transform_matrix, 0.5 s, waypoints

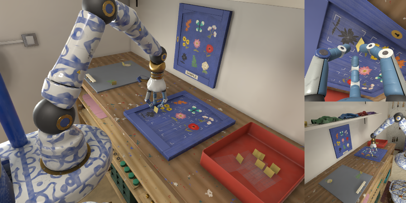R 509 96 68, 0 1 -100, 100 -2 0, 23, tips 0 -20 147, 17 10 147, -17 9 146. Base. Camera 7 -542 593, 51 68 -53, 81 -58 3
matrix: 0.022 1.000 0.003 0.509 1.000 -0.022 0.007 0.096 0.007 0.003 -1.000 0.068; gripper: 0.023; thumb: 0.000 -0.020 0.147; index: 0.017 0.010 0.147; middle: -0.017 0.009 0.146
base: 0.000 0.000 0.000

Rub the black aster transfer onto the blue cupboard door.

matrix: 0.022 1.000 0.004 0.529 1.000 -0.022 0.010 0.101 0.010 0.004 -1.000 0.069; middle: -0.017 0.010 0.146
base: -0.001 0.000 -0.001
